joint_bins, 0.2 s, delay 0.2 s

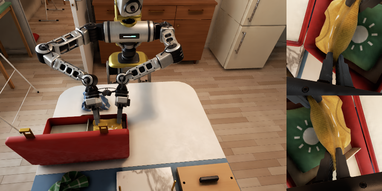R joints 86 51 -100 109 43 -53 -9, 558 -184 95, 68 13 -72, 73 -13 67, 8. L joints 95 2 -111 83 51 -60 14, 558 -82 95, 68 -14 -72, -74 -12 -67, 7. Torso joints 348. Base. Camera 1170 -54 841, -72 10 -68, 11 99 3

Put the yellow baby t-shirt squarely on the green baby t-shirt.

125 129 126 130 130 129 127 12 124 129 128 130 130 128 129 11 128 128 128 128
